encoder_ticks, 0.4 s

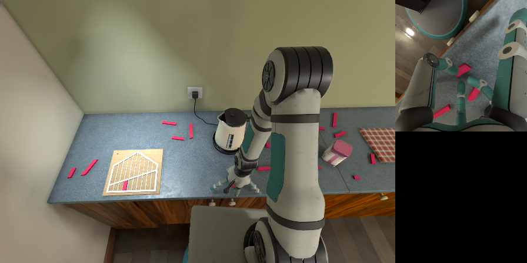R joints -5 40 141 -5 -1 13, 350 28 23, 0 0 -100, 100 -5 0, 26, tips 0 -21 133, 111 -36 131, 12 17 132, -12 17 133, -111 -36 131. Torso joints 868. Base. Camera 15 191 905, 59 3 -81, 6 -100 0
1988,2506,3648,1991,2038,2195,26,0,-21,133,111,-36,131,12,17,132,-12,17,133,-111,-36,131,868,0,0,2048

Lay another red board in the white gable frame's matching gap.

1985,2526,3635,2003,2031,2185,26,0,-21,133,114,-37,128,12,17,132,-12,18,133,-114,-37,128,868,0,0,2048
